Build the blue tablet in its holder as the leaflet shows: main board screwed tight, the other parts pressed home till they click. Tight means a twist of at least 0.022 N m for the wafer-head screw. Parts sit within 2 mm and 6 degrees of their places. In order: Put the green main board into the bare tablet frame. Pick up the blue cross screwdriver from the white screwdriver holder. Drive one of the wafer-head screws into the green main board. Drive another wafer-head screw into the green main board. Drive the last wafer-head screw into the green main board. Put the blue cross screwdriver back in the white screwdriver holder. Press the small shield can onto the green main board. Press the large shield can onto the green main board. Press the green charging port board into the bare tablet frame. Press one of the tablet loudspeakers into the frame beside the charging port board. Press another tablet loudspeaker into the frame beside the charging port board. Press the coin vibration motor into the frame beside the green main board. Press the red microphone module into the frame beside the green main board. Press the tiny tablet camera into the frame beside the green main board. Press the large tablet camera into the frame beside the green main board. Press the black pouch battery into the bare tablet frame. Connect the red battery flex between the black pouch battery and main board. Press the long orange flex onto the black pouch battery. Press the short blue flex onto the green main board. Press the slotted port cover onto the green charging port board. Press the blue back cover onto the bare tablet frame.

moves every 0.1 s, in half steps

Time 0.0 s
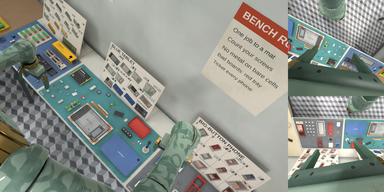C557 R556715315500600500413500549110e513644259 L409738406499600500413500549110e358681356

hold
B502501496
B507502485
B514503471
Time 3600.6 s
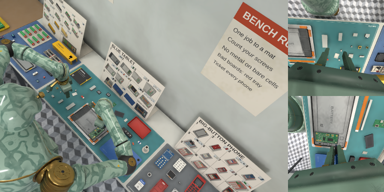C557 R489803384500600500543500590011e520761320 L431799431500600500441500580043e362738453

R498502499500596500500e508486501
R500504500500616500500
R500504500500618500500
R500504500500618500500
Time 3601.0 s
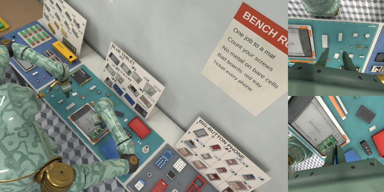C557 R489803384499600500596500528011e522757320 L431799431500600500441500580043e362738453

R500502500500618500500
R500502500500618500500e506482501
R500502500500618500500
R498502499501618498500
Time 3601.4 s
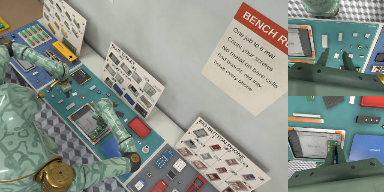C557 R489803384499600500584501446011e524752321 L431799431500600500441500580043e362738453

R499502497498618499500
R500502500498618499500
R500502500500618500500
R499502497500618500500e506484502
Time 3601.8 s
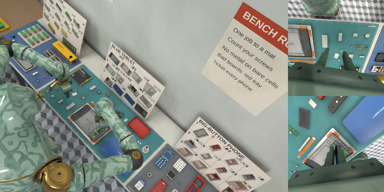C557 R489803384500600500514500401011e526746322 L431799431500600500441500580043e362738453

R499502497500618500500
R498502499498618499500
R498502499498618499500
R498502499500618500500
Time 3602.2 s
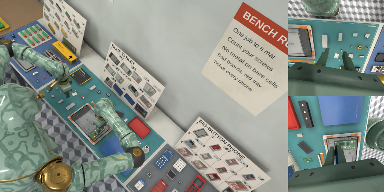C557 R489803384500600500433500425011e527742323 L431799431500600500441500580043e362738453

R498502499500618500500e502484501
R498502499500618500500
R498502499500618500500
R498502499500618500500
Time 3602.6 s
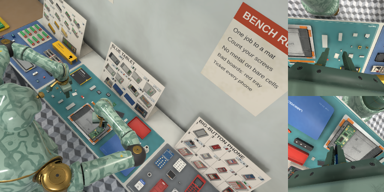C557 R489803384500600500400500502011e527737323 L431799431500600500441500580043e362738453

R498502499499618502500
R498502499499620502500
R498502499500618500500
R498502499500618500500
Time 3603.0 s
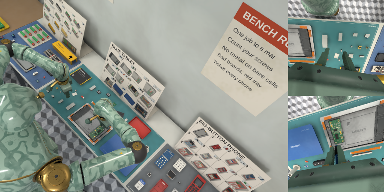C557 R489803384500600500437500577011e527732325 L431799431500600500441500580043e362738453

R498502499500618500500e500484504
R498502499500618500500
R498502499500610500500
R498502499500570500500
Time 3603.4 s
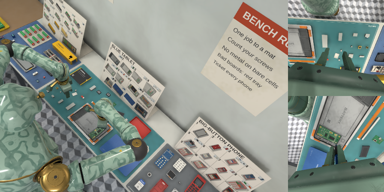C557 R489803384500600500512500599011e527727326 L431799431500600500441500580043e362738453

R498502499500528500500
hold
hold
R500496500
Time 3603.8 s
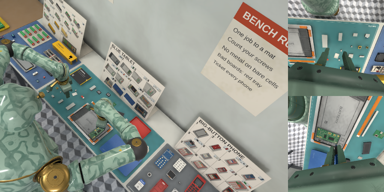C557 R489803384500600500518500598011e527726326 L431799431500600500441500580043e362738453

R500494500500490500500
R500492500500450500500
R499496497500408500500
R499498497500388500500
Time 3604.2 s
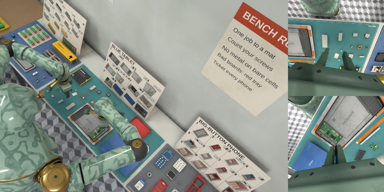C557 R489802384500600500473500596011e527728326 L431799431500600500441500580043e362738453

R498500499500384500500
R500500500500382500500
R500500500500382500500e499534493
R500498500500384500500
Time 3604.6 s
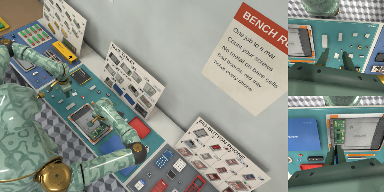C557 R489802384500600500410500543011e528733324 L431799431500600500441500580043e362738453

R500500500500384500500
R500500500500382500500
R498500499500382500500
R499500497500384500500
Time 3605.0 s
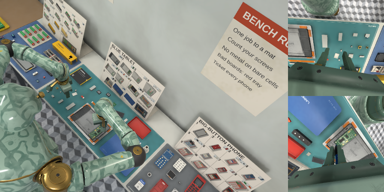C557 R489802384500600500408500460011e527738323 L431799431500600500441500580043e362738453

R501498498500384500500
R500498500500382500500
R500500500500382500500
R498500499500384500500e495530496
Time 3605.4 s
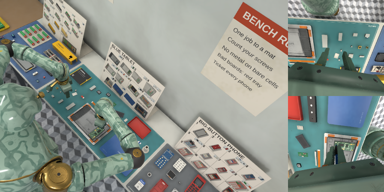C557 R489802384500600500470499405011e527743322 L431799431500600500441500580043e362738453

R498500499500384500500
R498500499500382500500
R500498500502382501500
R501500498502382501500
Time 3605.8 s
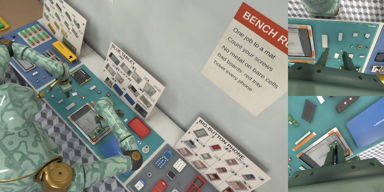C557 R489802384499600500552500415011e525748322 L431799431500600500441500580043e362738453

R501500498500382500500
R500500500500382500500e490528498
R498498499500384500500
R498498499500384500500
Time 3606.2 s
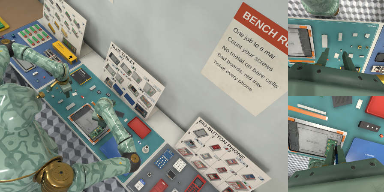C557 R489802384500600500599500483011e524753321 L431799431500600500441500580043e362738453

R500500500500382500500
R500500500500382500500
R500500500502384501500e486532496
R498500499502394501500
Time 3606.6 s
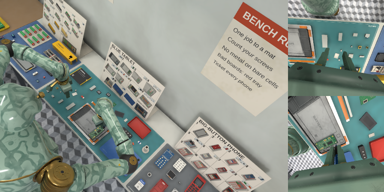C557 R489802384499600500578500563011e522759320 L431800431500600500441500580043e362738453

R499500497500410500500
R501498498500430500500
R500500500500452500500
R500502500500474500500
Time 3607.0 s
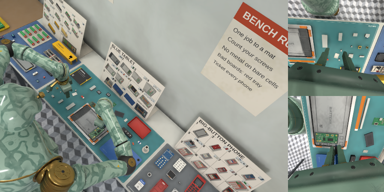C557 R489802384499600500542500591011e520762320 L431799431500600500441500580043e362738453

hold
R498502499
R498504499
hold
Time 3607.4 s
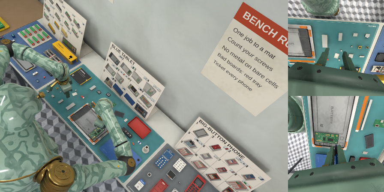C557 R489803384500600500541500591011e519763320 L431799431500600500441500580043e362738453

hold
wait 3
R500502500500548500500e502496501
R500502500500596500500
R500504500500616500500
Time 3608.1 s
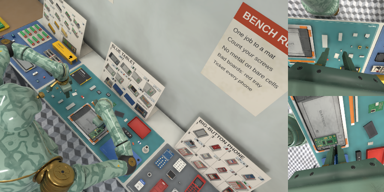C557 R489803384499600500576500566011e520761320 L431799431500600500441500580043e362738453

R501504498501618498500
R501504498498618499500e510480502
R500504500498618499500
R500502500498620499500
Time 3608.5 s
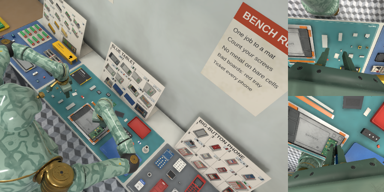C557 R489803384499600499600501497011e523756321 L431800431500600500441500580043e362738453

R501502498501620498500
R501502498501618498500e507482499
R501502498500618500500
R501502498500618500500
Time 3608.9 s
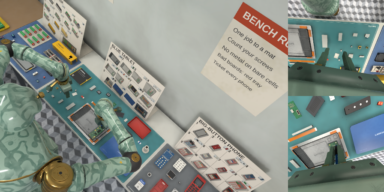C557 R489803384499600500553501416011e525751321 L431799431500600500441500580043e362738453

R500502500498618499500
R500502500498618499500
R500502500498618499500
R499502497501618498500e504484502
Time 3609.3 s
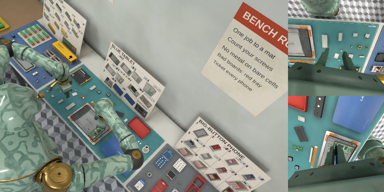C557 R489803384499600500471500404011e526745322 L431799431500600500441500580043e362738453

R499502497501618498500
R501502498500618500500
R500502500497618501500
R500502500498618499500
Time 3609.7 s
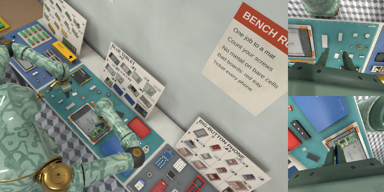C557 R489803384500600500413500450011e527741322 L431799431500600500441500580043e362738453

R498502499500620500500
R498502499500618500500
R498502499500618500500e500484504
R498502499500618500500
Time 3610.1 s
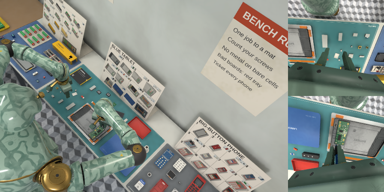C557 R489803384500600500410500544011e527736324 L431799431500600500441500580043e362738453

R498502499500618500500
R498502499500618500500
R498502499500618500500
R500502500500618500500
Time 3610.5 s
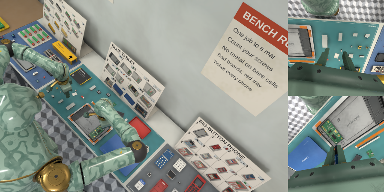C557 R489803384500600500475500597011e527731325 L431799431500600500441500580043e362738453

R500502500502610501500
R500502500502570501500
R498502499500528500500
hold
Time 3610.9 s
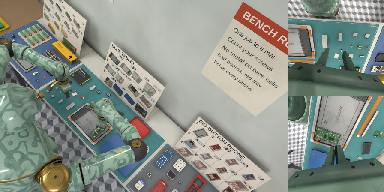C557 R489803384500600500518500598011e527728326 L431799431500600500441500580043e362738453

hold
R498496499
R501492498500490500500
R501492498500450500500e503514493
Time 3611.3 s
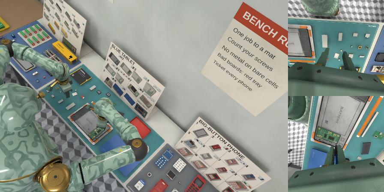C557 R489802384500600500511500599011e527727326 L431799431500600500441500580043e362738453

R498496499500408500500
R498498499500388500500
R500498500500384500500
R500500500500382500500
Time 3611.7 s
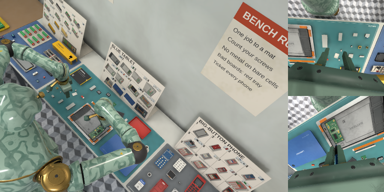C557 R489802384500600500436500577011e528732324 L431799431500600500441500580043e362738453

R501500498500382500500
R501500498500384500500
R500500500500384500500
R498500499500382500500e498530495
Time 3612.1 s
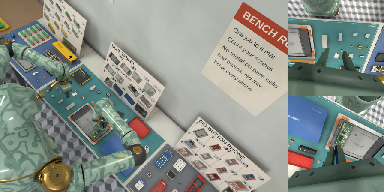C557 R489802384500600500400500502011e528737323 L431799431500600500441500580043e362738453

R498498499500382500500
R498500499500384500500
R500500500500384500500
R500500500500382500500
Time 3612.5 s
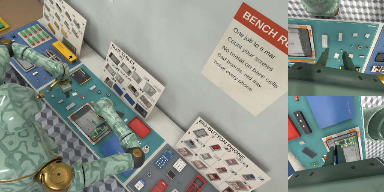C557 R489802384500600500433499426011e527742322 L431799431500600500441500580043e362738453

R501500498500382500500
R499500497500382500500e493528495
R498498499500382500500
R498498499500382500500
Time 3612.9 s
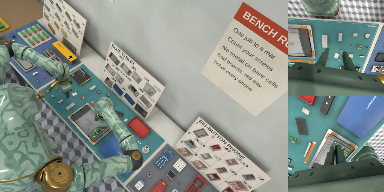C557 R489802384500600499513499401011e526747322 L431799431500600500441500580043e362738453

R500500500500384500500
R500500500502384501500
R500500500502382501500e492530494
R501500498500382500500
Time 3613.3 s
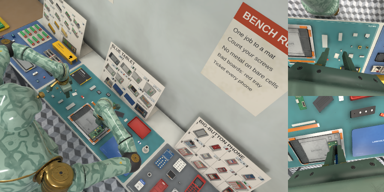C557 R489802384500600500583500444011e524752321 L431799431500600500441500580043e362738453

R501500498500384500500
R500498500500384500500
R498500499500382500500e486530496
R498500499500382500500
